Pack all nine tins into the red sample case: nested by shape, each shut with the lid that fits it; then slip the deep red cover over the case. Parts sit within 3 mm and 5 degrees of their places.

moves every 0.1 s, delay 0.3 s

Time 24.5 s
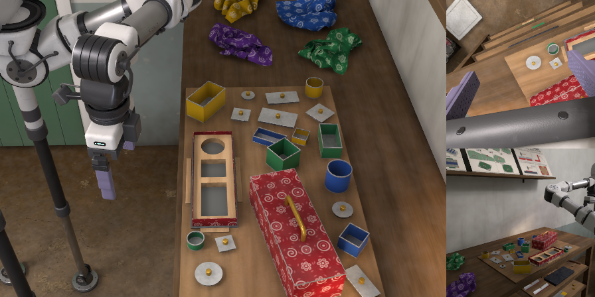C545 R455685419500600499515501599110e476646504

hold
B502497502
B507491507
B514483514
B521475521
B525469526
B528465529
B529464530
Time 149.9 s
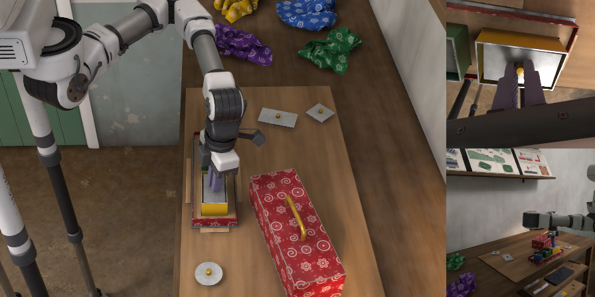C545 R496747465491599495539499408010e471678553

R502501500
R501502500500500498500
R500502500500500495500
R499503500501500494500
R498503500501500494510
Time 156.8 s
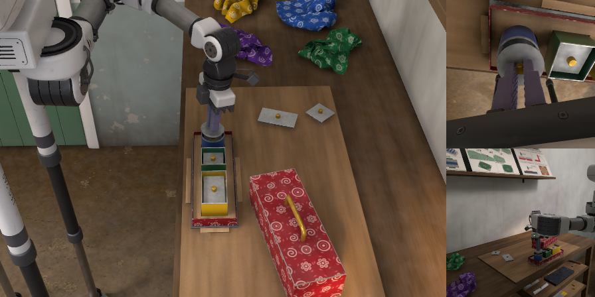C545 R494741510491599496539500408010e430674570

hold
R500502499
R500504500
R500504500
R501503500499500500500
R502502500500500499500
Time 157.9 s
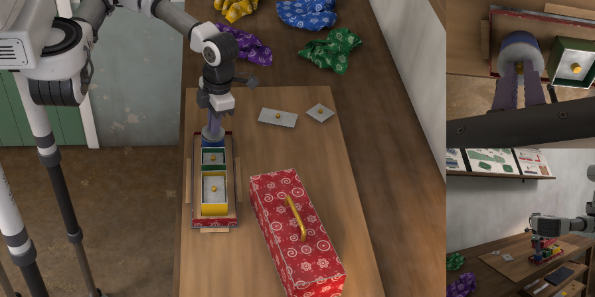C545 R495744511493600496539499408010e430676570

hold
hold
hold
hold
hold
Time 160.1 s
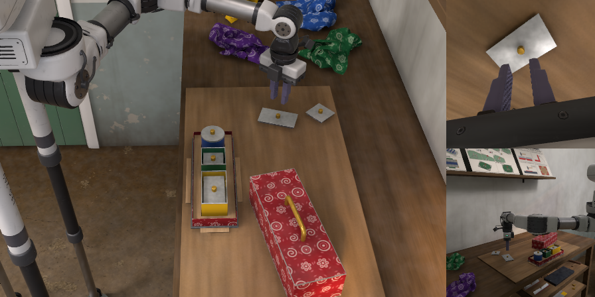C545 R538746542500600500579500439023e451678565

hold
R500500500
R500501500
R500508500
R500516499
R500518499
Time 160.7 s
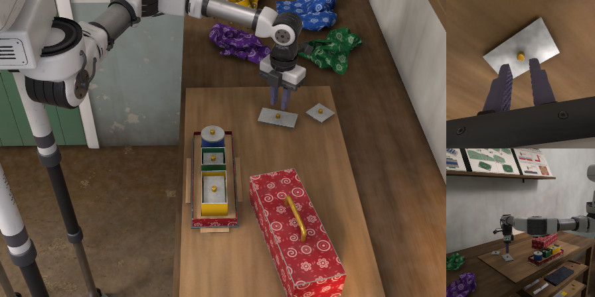C545 R538750542500600500580500440023e451681565

R500517500
R500513500
R500509500
R500505500
hold
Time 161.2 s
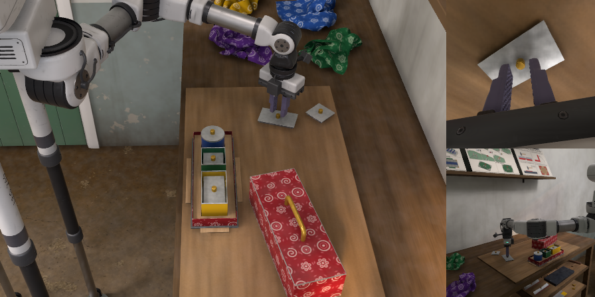C545 R538757542500600500580500440023e451684564

hold
R499500500500500500477
hold
R500500500
hold
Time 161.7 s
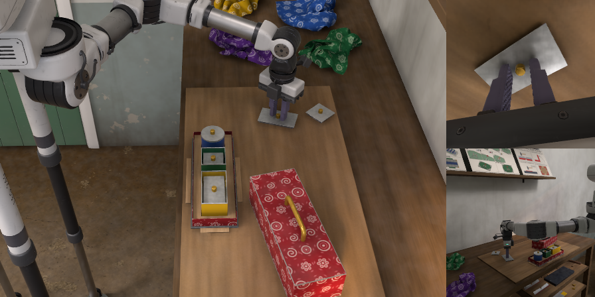C545 R538760542500600500580500440023e452686564

hold
hold
hold
hold
hold
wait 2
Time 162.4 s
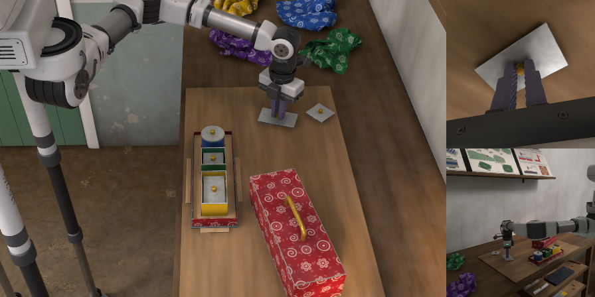C545 R538760542500600500580500440011e452686564

hold
R499484498500504500500
R497468495500509500500
R490459483501515501500
R482457468500521502500
R476465456500524502500
R471477448500524502500
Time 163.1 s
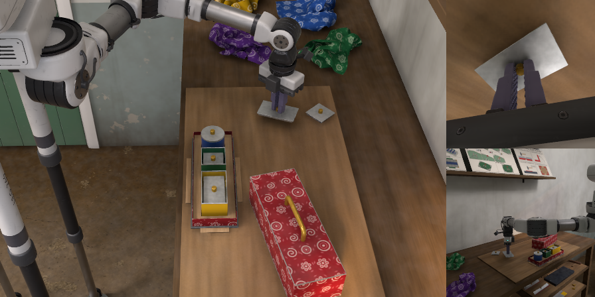C545 R537750540500600500574500433010e451682565

R469486444500524503500e502494499
R469492444499524503500
R468497443499524503500
R468499442499524502500
R468501442498525502500
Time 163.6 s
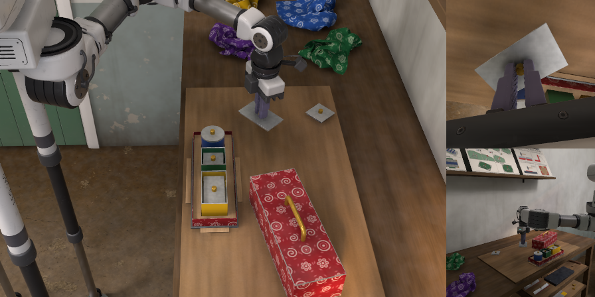C545 R522736514497600502538503407010e449672565

R469502443498524503500
R470504446499523503500
R473505450499521502500
R477507459498517502500
R482509469498513502500
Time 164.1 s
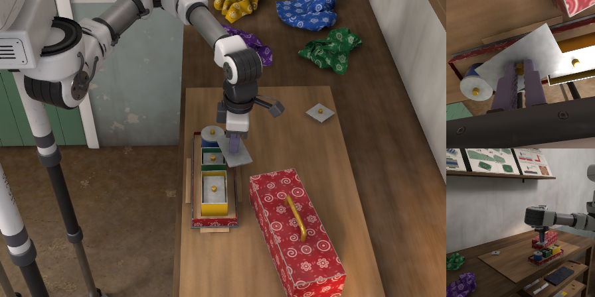C545 R505736483494600503493502400010e460671560

R490511482499508501500
R496511492500504500500
R499507497
hold
R500500500
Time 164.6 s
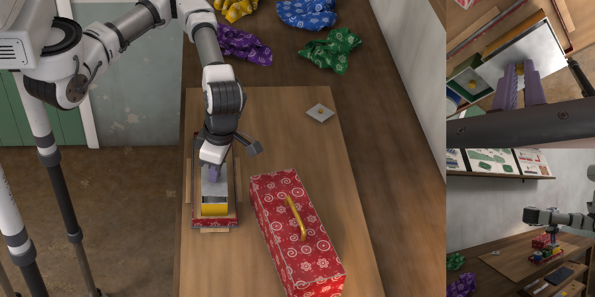C545 R496741466492600503468500405010e473674551

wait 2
R500502500
R500504500
R500504499
hold
R500501499498500500500e497506503
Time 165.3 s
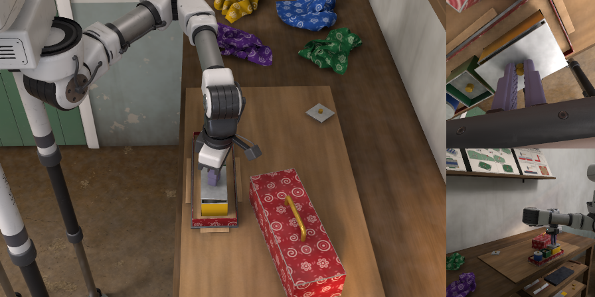C545 R495742466493600503467500405010e474674550

R500501500496499500500e493509506
R501501501
R502501501
R501502500500500498500
R500502500500500496500
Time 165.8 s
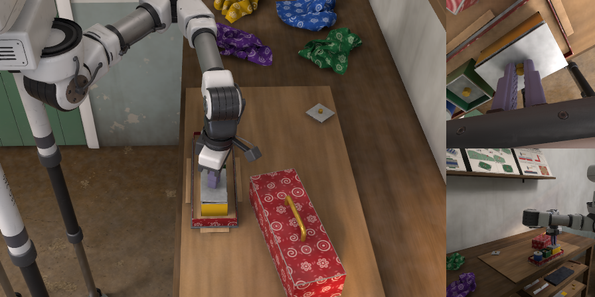C545 R495744466492600500468498405010e473677551

R499503500500500495500
R499504500500500495510
R499502500500501497507
hold
hold
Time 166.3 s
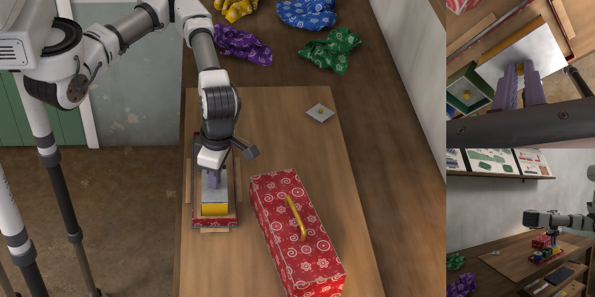C545 R496745466497600499468498405010e472677552

hold
hold
hold
hold
hold
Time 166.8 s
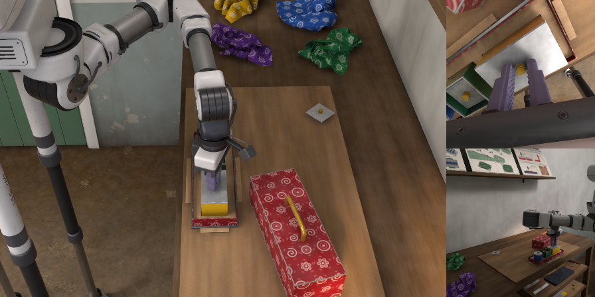C545 R495745466500600499467499405017e471677553

R502486502
R507472507500501500500
R518467520500504500500
R530469533500505500506
R537476542500506500500
R540484546500506500500
R541490547501506500500e487503508
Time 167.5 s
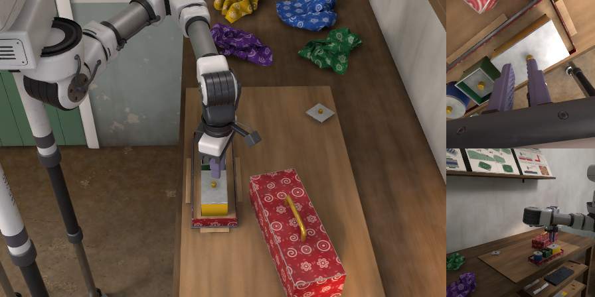C545 R499736470500600499465499406017e467672555

R542494547501506500500
R543497547500506500500
R542499548500506499500
R542501548501505499500
R543503548501505499500
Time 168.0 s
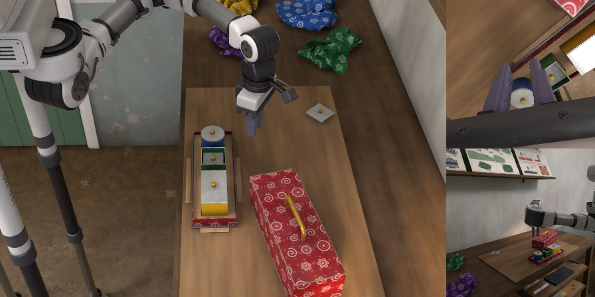C545 R521727494500600499455499411023e459672560

R543505547501506500500
R543508547501506500500
R542513547501506499500
R540518545501506499500
R536525540501506499500
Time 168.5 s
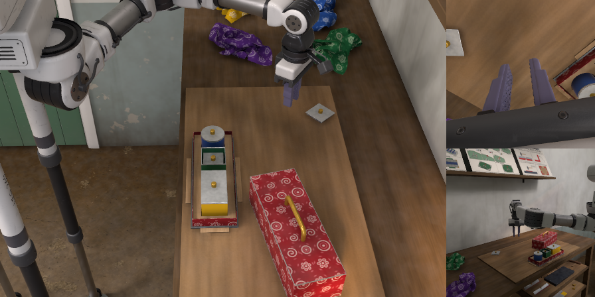C545 R544727521499600499445499416023e462674558

R531531532501505499500
R521533522501504499500
R512531512501503499500
R506525505501502499500
R503517501
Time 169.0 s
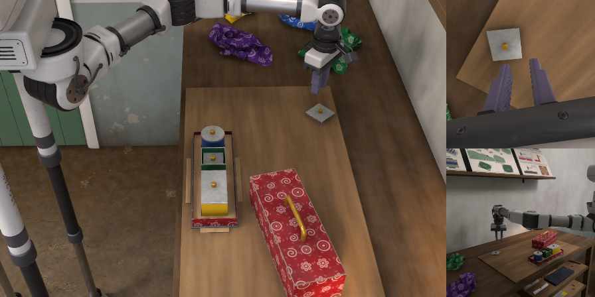C545 R564738544499600499437499423023e474680550

R501509500
hold
hold
hold
R500508500
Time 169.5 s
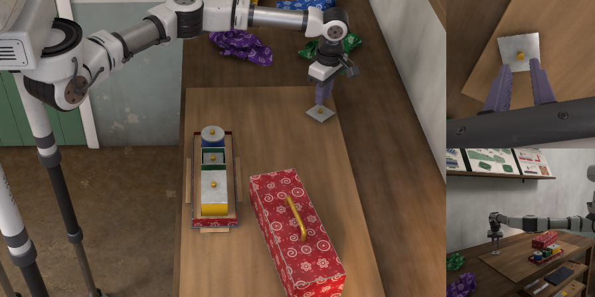C545 R567750547500600500434500425023e477686548

R500516500
R500519500
R500517500
R500513500
R500509500
R500505500
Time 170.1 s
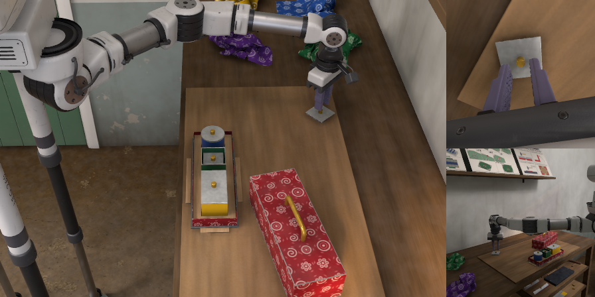C545 R567754547500600500434500425023e477689547

hold
hold
R500500500500500500477
hold
hold
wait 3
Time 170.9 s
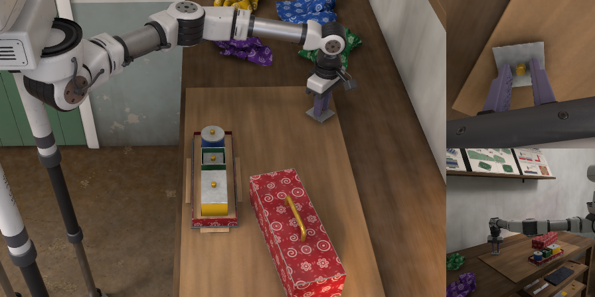C545 R567760547500600500434500425023e477691547

hold
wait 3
R498486499500502500500
R495472497500504500500
R485463489500508501500
R473462479501511502500
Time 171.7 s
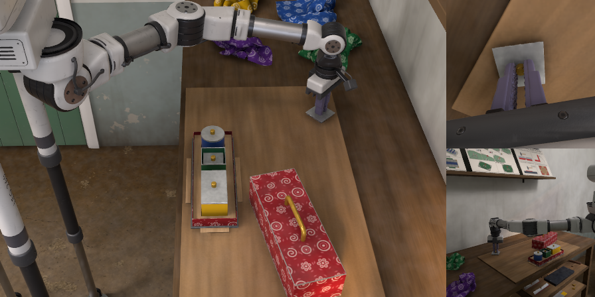C545 R567760547500600500434500425010e477691547

R463469472501512502500
R457479467500512502500e471491520
R453487464500513503500
R452492463500513503500
R452496463500512503500
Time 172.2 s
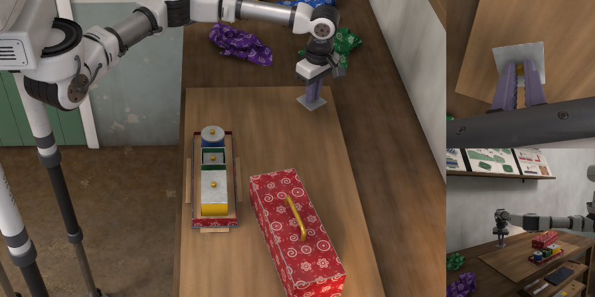C545 R559743541499600502425501434010e468681555

R452498463500512503500
R452500463500513503500
R452501463500513503500
R452501463500512503500
R453502463500512502500
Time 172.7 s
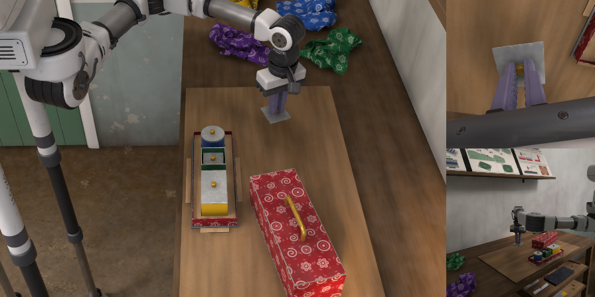C545 R531737519497600504410499456010e455678563

R457503466500511502500
R462503470499510503500e501505500
R469504475499509503500
R476506480500507502500
R485508488
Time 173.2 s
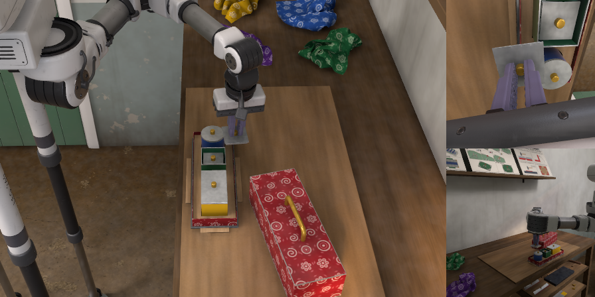C545 R506738500495600506403496478010e450676565

R494508495
R499505499499500500500
hold
R500500500
hold
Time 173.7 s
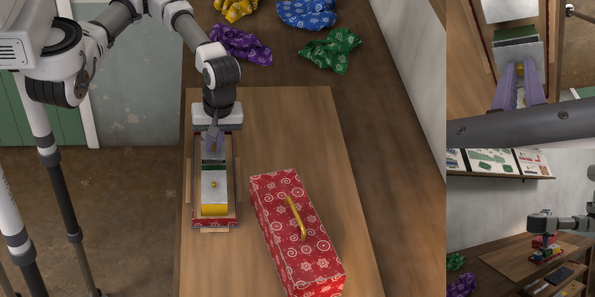C545 R495742491492599507401493488010e452679564

hold
R500503500
R500505500
R500504500
R500502499
R500501499498500500500
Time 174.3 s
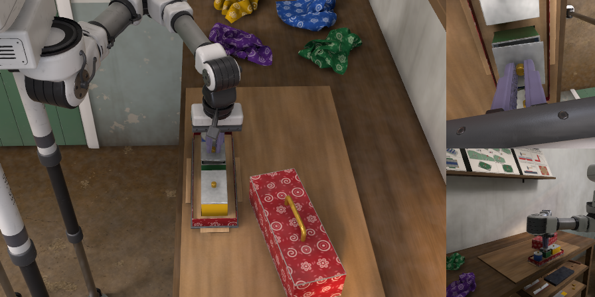C545 R495742491493600506401493488010e452679564

R500501499494500500500
R501501500494499499500
R501501501
R501502501500500499500
R500502500500500497500
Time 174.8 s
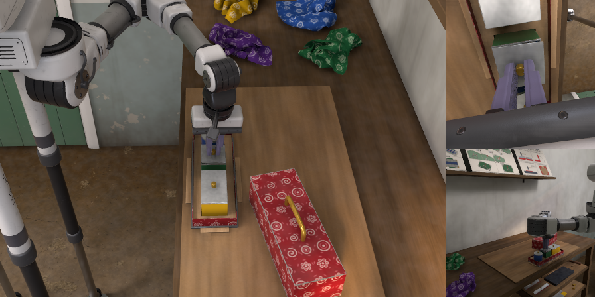C545 R495744491493600502401493488010e450681565

R500503500500500495500
R499503500500500495510
R499502499500500496507
hold
R500501500
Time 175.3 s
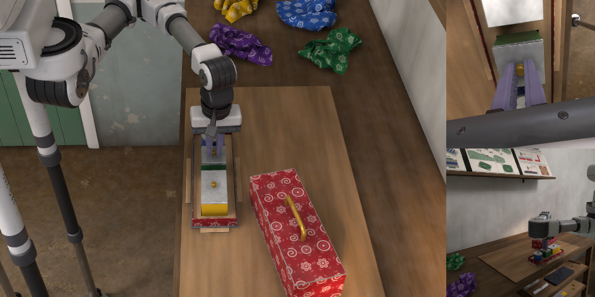C545 R495745491496600500401496487010e447683566

hold
hold
hold
hold
R500487500
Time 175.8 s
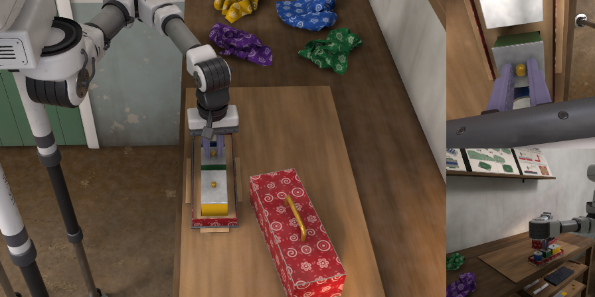C545 R495746491501600500401501487017e445683567

R501472499
R505458494501499500500
R511451487500497501519
R518453478500497501500
R525460470500497500500
R530470462500497500500
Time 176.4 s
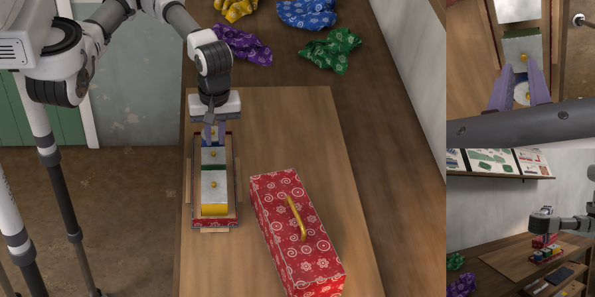C545 R496734490501600500401501487017e447677566

R534480458500497500500
R536490456500497500500
R537496455500497500500
R537499454
R536501455500498499500
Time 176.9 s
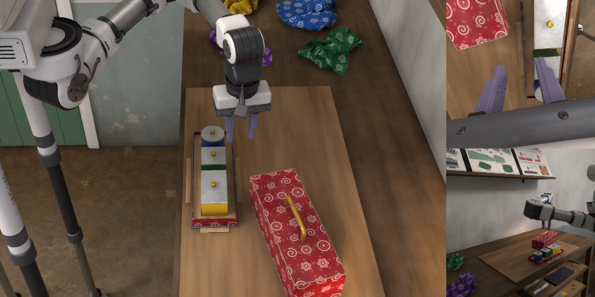C545 R510715472500600500402500481036e468664552

R534503459500497499500
R530504464
R525505470500498499500
R520506477
R512508486
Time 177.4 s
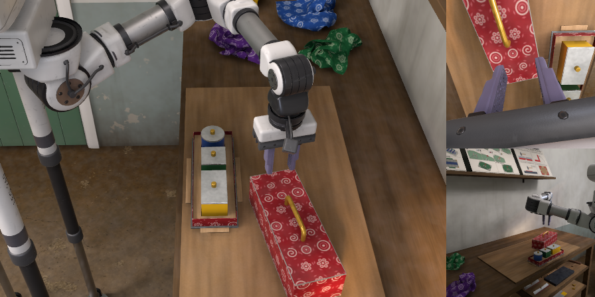C545 R530714446499600500403500476036e490662529

R506508494
R502505498
hold
hold
hold
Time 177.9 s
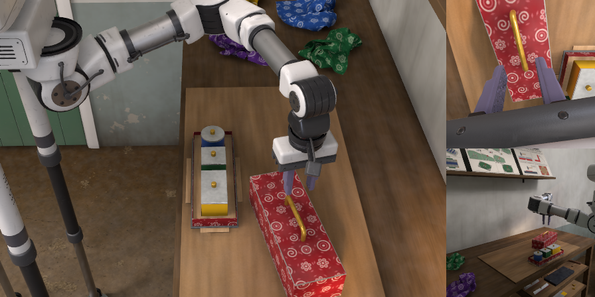C545 R538718437500600500403500474036e496663517

R500512500
R501523500e503516501
R501531500e503520502
R500534500e502517502
R499530500
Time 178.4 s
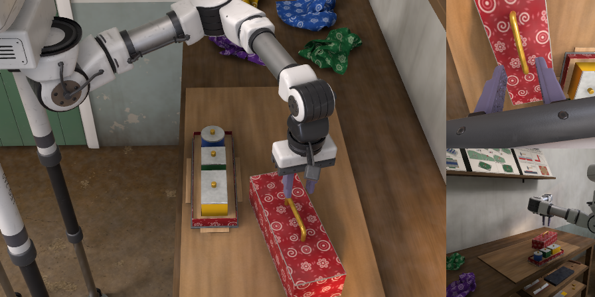C545 R538721437500600500403500474036e497664517

R500524500
R500517500
R500512500
hold
R500501500
